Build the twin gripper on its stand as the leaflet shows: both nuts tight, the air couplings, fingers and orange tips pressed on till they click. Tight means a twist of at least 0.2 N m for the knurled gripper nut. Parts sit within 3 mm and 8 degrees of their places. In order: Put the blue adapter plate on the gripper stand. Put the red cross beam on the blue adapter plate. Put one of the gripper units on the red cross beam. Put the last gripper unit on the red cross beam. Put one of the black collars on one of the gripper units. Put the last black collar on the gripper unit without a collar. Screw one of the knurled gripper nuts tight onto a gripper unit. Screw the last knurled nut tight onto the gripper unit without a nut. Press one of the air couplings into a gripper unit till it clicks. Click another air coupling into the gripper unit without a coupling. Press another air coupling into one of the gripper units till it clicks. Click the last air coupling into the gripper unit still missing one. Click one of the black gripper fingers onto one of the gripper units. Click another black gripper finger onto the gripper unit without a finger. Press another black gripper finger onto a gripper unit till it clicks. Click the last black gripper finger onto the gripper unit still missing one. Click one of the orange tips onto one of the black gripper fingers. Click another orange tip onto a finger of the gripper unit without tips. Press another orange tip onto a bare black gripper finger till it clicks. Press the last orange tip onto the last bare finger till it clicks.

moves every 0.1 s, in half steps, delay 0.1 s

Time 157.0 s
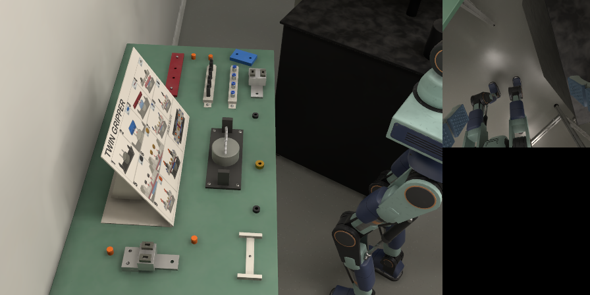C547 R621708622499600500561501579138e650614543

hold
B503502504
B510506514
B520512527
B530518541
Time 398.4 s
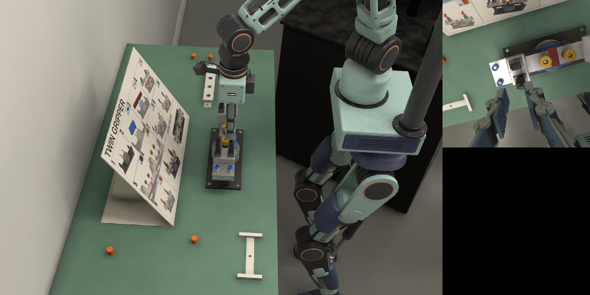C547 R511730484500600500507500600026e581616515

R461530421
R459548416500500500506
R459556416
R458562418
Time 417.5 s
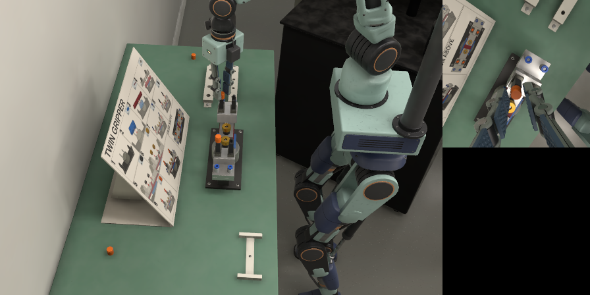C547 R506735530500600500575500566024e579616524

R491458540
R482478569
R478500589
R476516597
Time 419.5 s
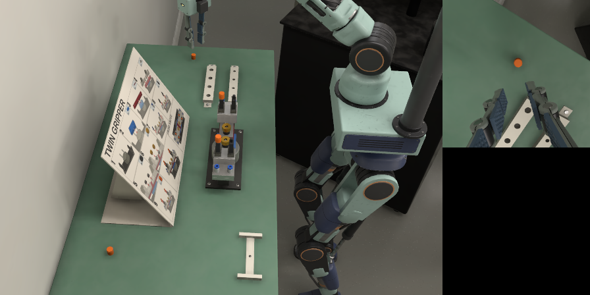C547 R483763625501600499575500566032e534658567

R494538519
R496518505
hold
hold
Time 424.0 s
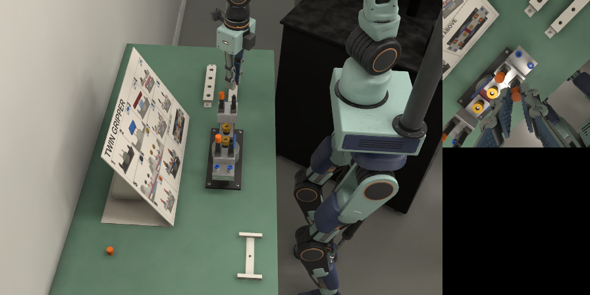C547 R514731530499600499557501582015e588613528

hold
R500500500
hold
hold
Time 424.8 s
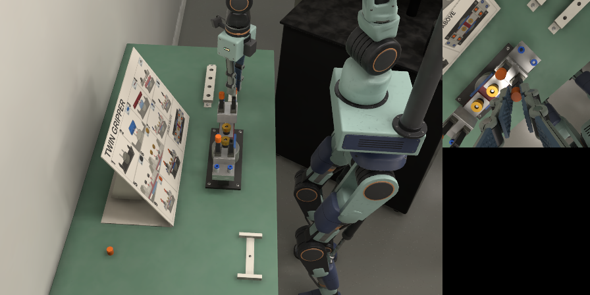C547 R515734530499600499556502583015e587614528

R501506503
R502508501
R500510500
R498510499
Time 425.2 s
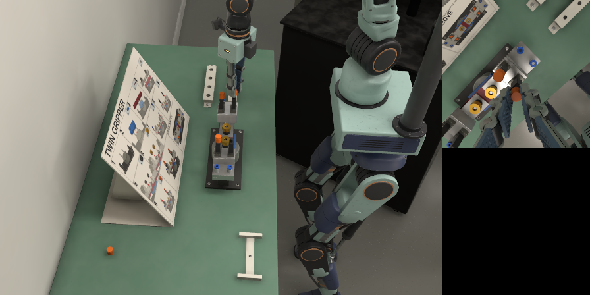C547 R515736530499600499556502583015e586614528

R500508500
R500506500
hold
hold
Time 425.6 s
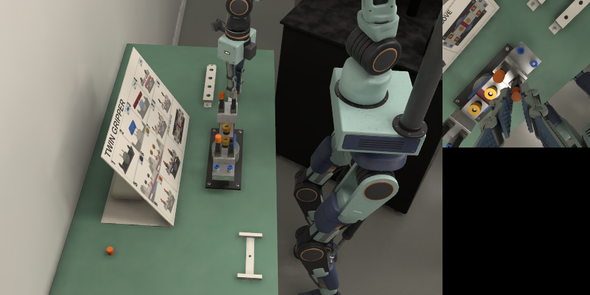C547 R515737530499600499556502583015e585614528

hold
R500510500
R500518500
R500522500
R500522500
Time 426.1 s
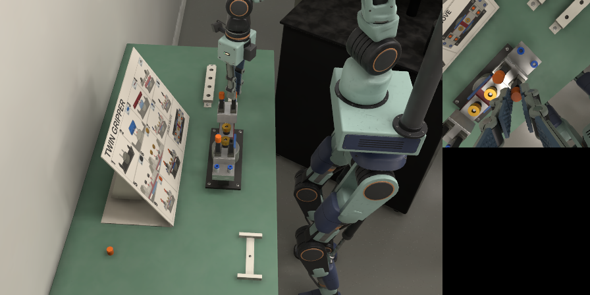C547 R515738530499600499556502583015e584614527

hold
hold
R500510500
R500506500
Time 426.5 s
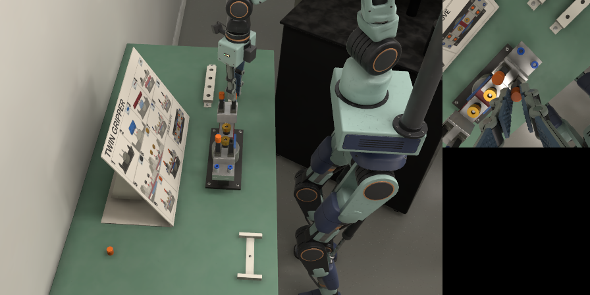C547 R515739530499600499556502583015e584614527

hold
hold
R500500500
hold
hold
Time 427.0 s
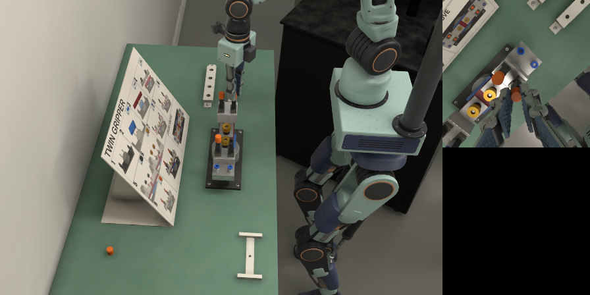C547 R515738530499600499556502583015e584614527

hold
R500500500500500500510
R500500500500500500509
hold
hold
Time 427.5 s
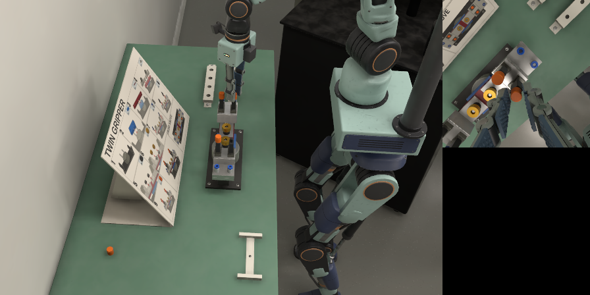C547 R515738530499600499556502583024e584614527

R500494500
R500480500
R500464500
R502448501503500499500
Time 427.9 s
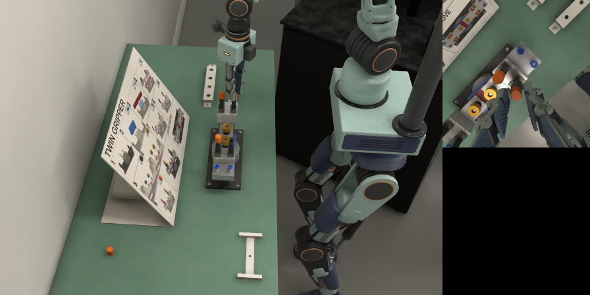C547 R515735530499600499556502583024e587613528

R500444500
R500456500
R500474500501500498500
R500488500
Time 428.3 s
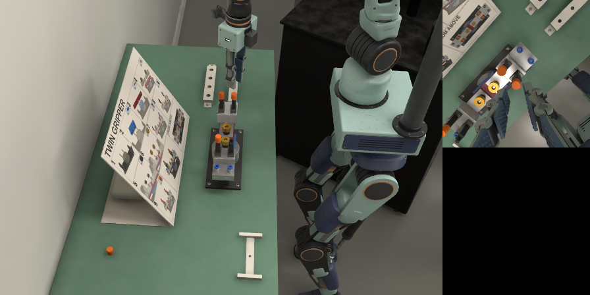C547 R515725530499600500556501583024e592613530

hold
hold
hold
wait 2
B500503500
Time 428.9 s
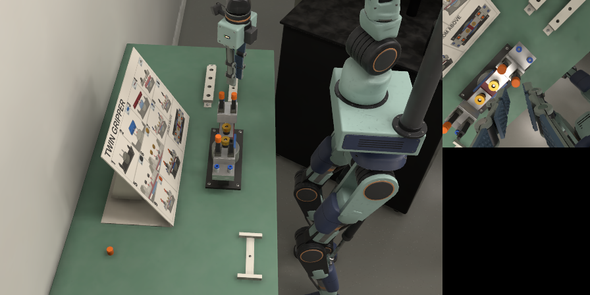C547 R515724530500600500556500583024e592613530

B501508500
B502512500
B502516500
B502520500
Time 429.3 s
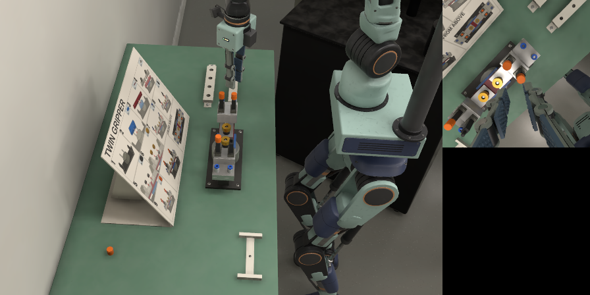C547 R514724526500600500556500583024e592613527

B502524500
B503527500
B503530500
B503532500
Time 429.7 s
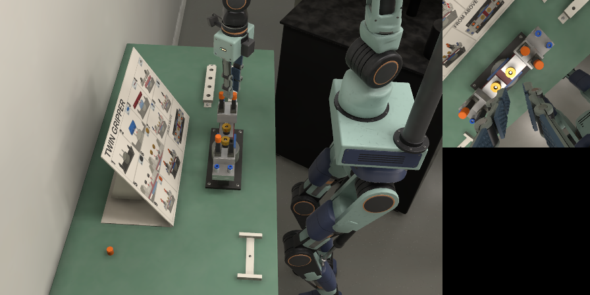C547 R512724513500600500556500583024e589613514

B504534500
B504535500
B504536500
B504537500
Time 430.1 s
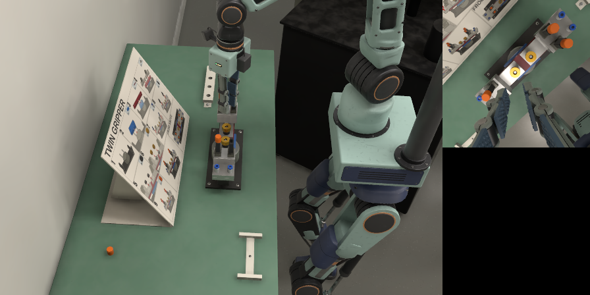C547 R509724498500600500556500583024e587613498

B504538500
B504537500
B504535500
B503533500
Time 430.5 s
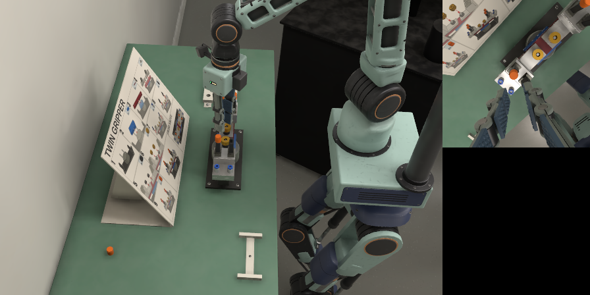C547 R506724482500600500556500583024e584613482

B503531500
B503529500
B503527500
B503523500
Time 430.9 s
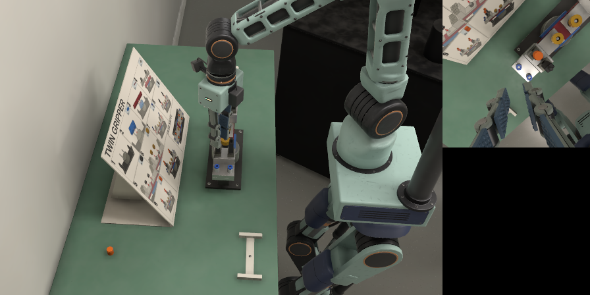C547 R504724469500600500556500583024e581613469

B502519500
B501516500
B501512500
B501507500
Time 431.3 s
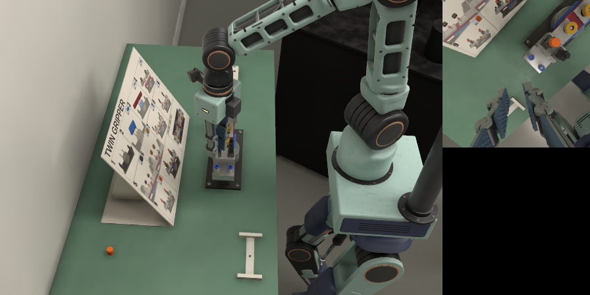C547 R503724461500600500556500583024e580613462

hold
hold
hold
hold
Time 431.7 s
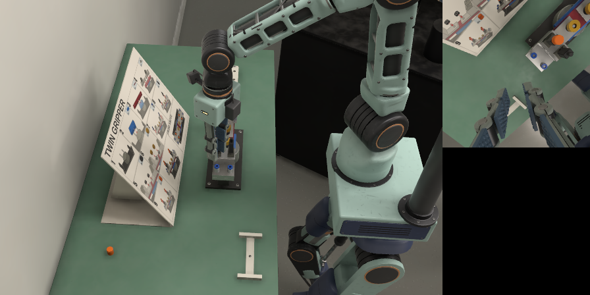C547 R502724461500600500556500583024e580613461

hold
R480512487
R458524470
R440532453
R430536442
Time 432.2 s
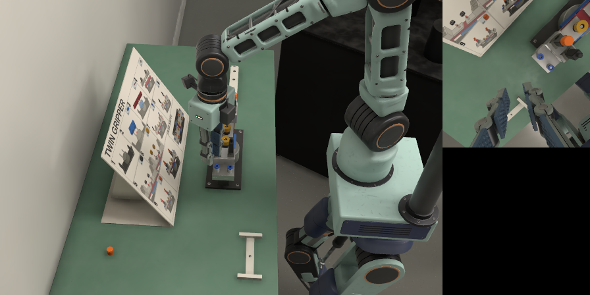C547 R496728457500600500556500583024e570615457

R425538438
R422540439499500502508
R420542440
R421542442
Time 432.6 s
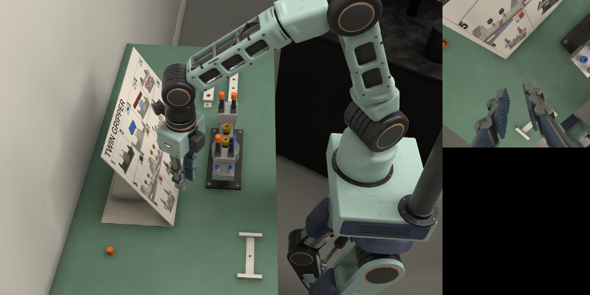C547 R482735445501600501556499583026e557620449

R421542447
R417544450
R415546455
R413548463499500502500
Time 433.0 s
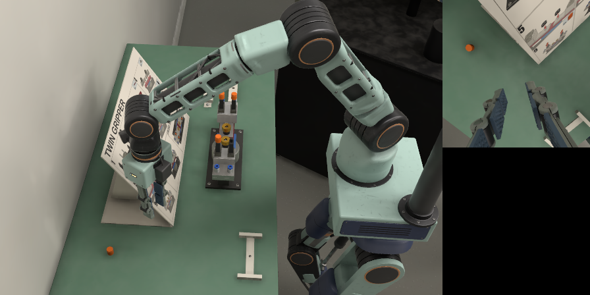C547 R462746431501600501556499583032e535636439

R413552474
R414558486
R423564496
R433566503497500503500
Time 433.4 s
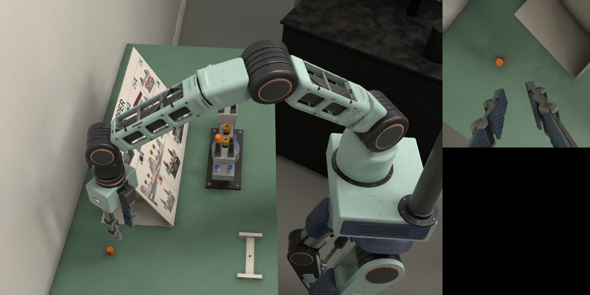C547 R443758426501600501556499583032e520654437

R456558505
R479544504
R492522503
R497506503
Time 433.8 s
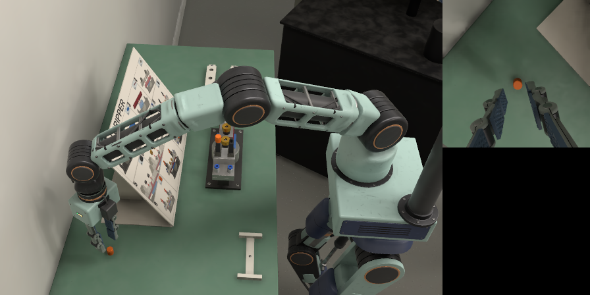C547 R435770427501600499556500583032e514664438

R499500502
hold
R500502500
R504520500500498500500
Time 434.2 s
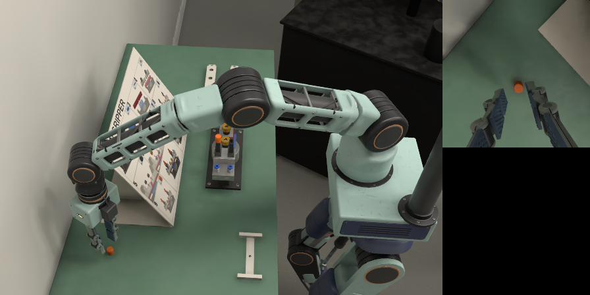C547 R435770427500600499556501583032e514664438

R508540501
R505544502
R502534501
R500518500
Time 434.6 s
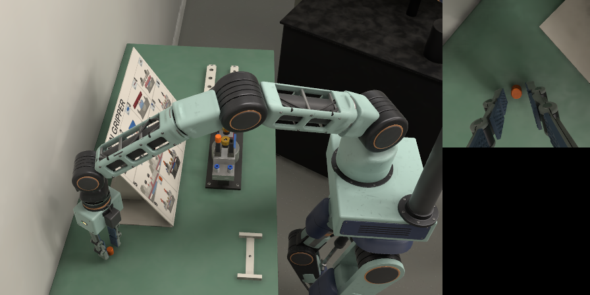C547 R436778427500600499555500583032e513667438

hold
hold
R500500500500500500476
hold
hold
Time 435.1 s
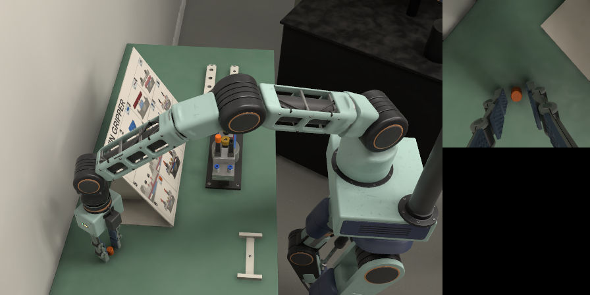C547 R436779427500600499555500583025e513667438

hold
hold
hold
hold
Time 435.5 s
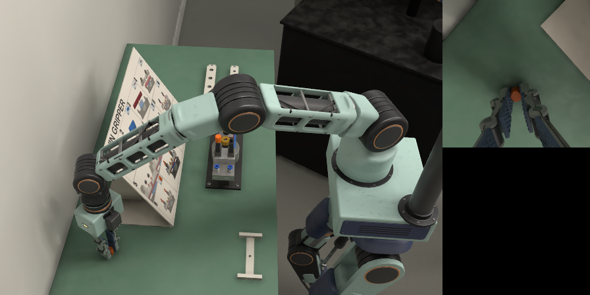C547 R436779427500600499555500583014e512667438

hold
R503474499
R505446498
R521424496
R538416497
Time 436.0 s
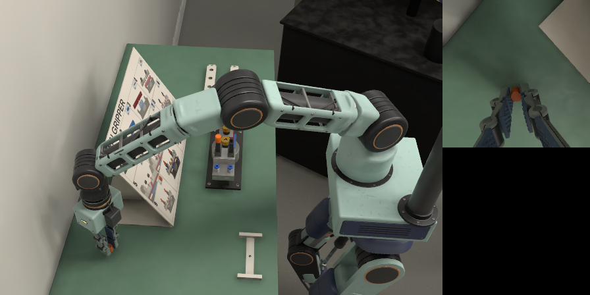C547 R437773427500600499555501583014e514664438

R557420504503500499500
R572430515
R576440530
R576446545
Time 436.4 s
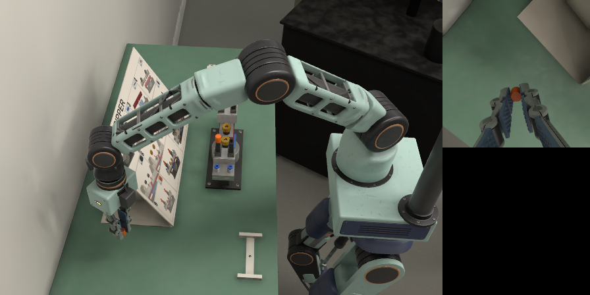C547 R451755429499600500555501583014e530641439

R576454556
R573456561
R573458563
R571462567
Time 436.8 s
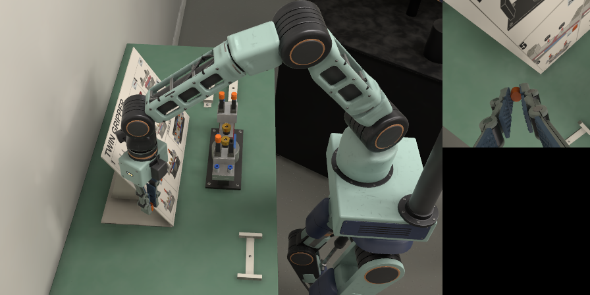C547 R467744441499600500555501583014e544627447

R572464569
R569464570
R569466570
R569468570
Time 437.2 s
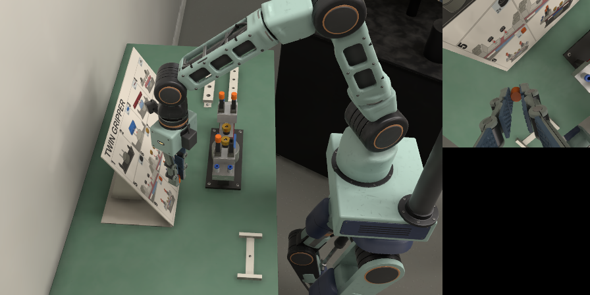C547 R482736456499600500555501583014e559618455

R570470573
R570472573
R568474572
R567478571
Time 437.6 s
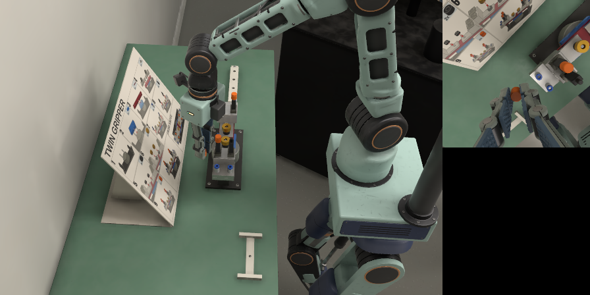C547 R498730472499600500555501583014e574613462

R562492567
R552506556498500499500
R532522536
R516530518
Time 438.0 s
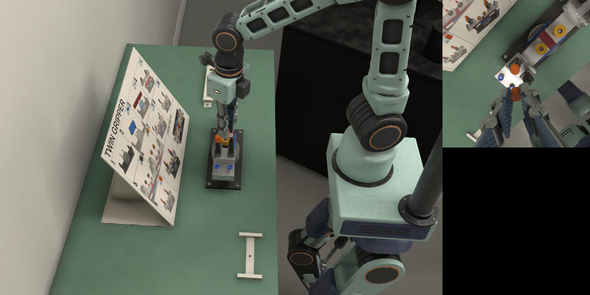C547 R510729485499600498555502583014e582612465

R506522507
R501508503
hold
hold
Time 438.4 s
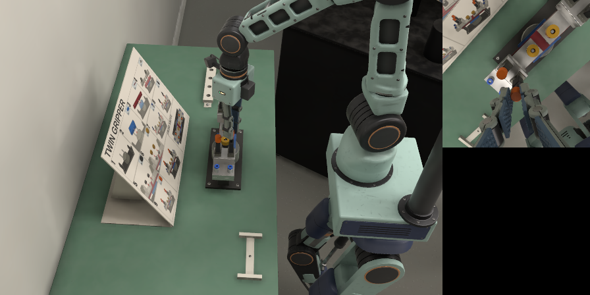C547 R512733487500600499555501583014e580613465

R500504500
R502510501
R502510501
R502510501
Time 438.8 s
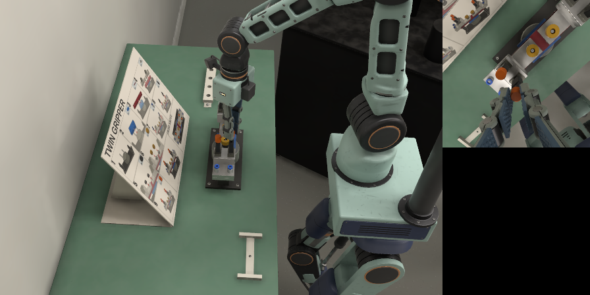C547 R512734487500600499555501583014e580613465

R502510501
R500510500
R500508500
R500508500
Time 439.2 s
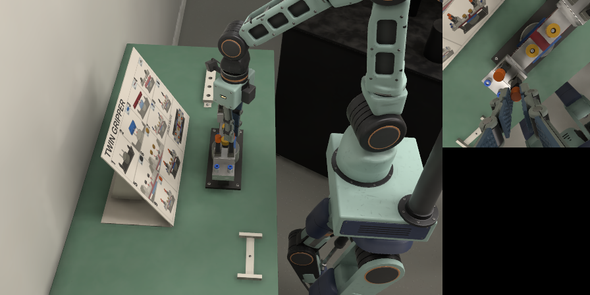C547 R512736487500600499555501583014e578613465

hold
hold
hold
R501512498
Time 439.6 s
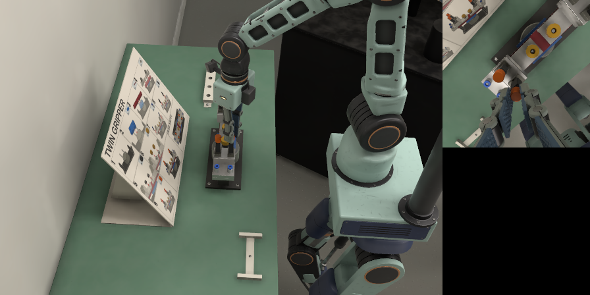C547 R512737487500600499555501583014e578613465

R501520498
R500520500
R500520500
R501514498
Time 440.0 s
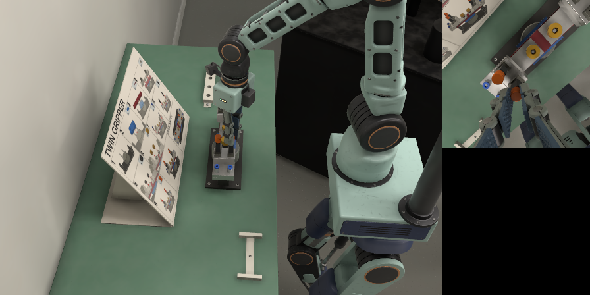C547 R512739487499600499555501583014e576613465

hold
hold
R500510500
R500506500
hold
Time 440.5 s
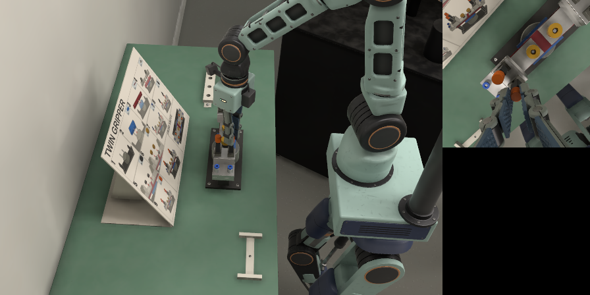C547 R512739487499600499555501583014e576613465

R501504498
hold
hold
R500500500
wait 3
R500500500500500500510
hold
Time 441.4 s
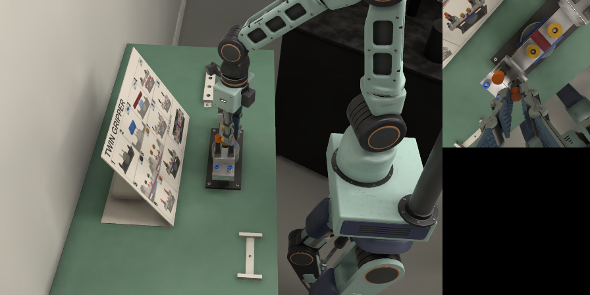C547 R512739487500600499555501583014e576613465

hold
hold
R500494500
R500480500
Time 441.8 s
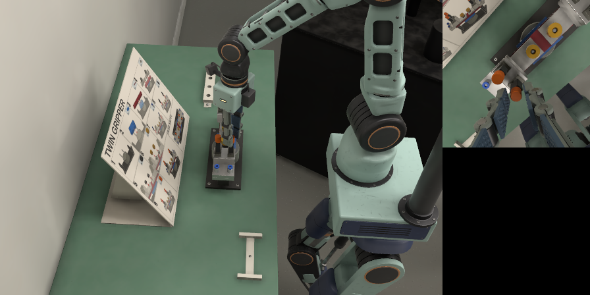C547 R512739487500600499555501583024e577613465

R499462502
R500446511501498498500
R496432523
R493422536501496498500
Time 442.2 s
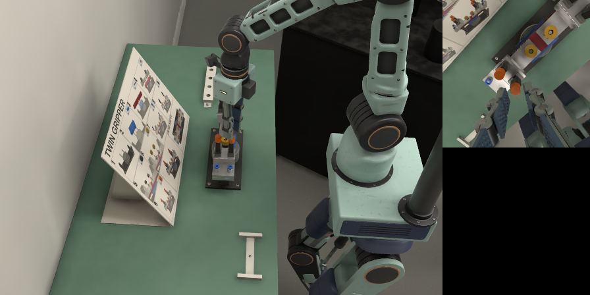C547 R512729488500600499554501584024e584612466

R492418547503494499516
R494424548502494501500
R496444542500494500500
R497470531501494498500
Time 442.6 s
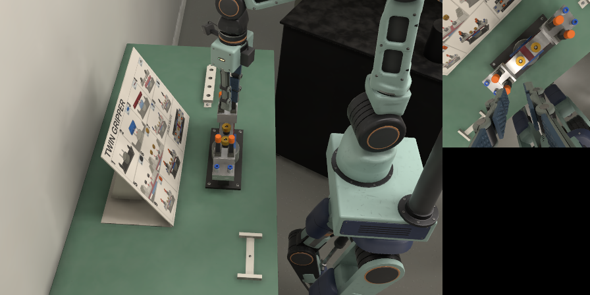C547 R510712498499600500551500586037e587612467

R497490521
R500498509
hold
hold
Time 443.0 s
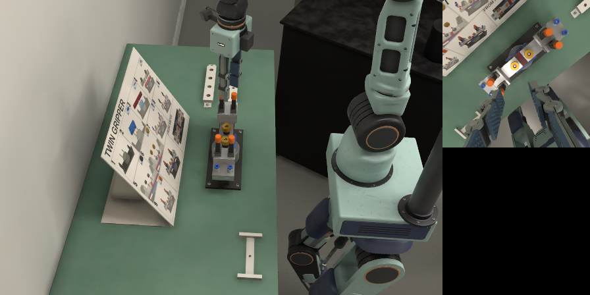C547 R510709502500600500549500587040e586612467

hold
hold
hold
hold
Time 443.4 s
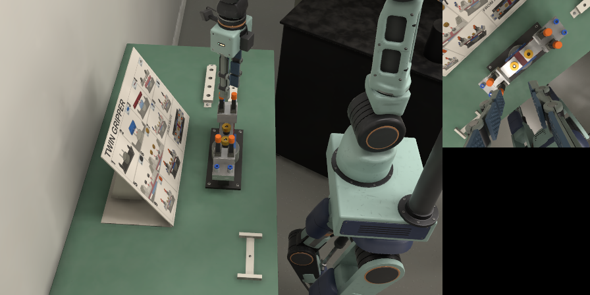C547 R510709501500600500549499587040e586612467

hold
hold
hold
hold
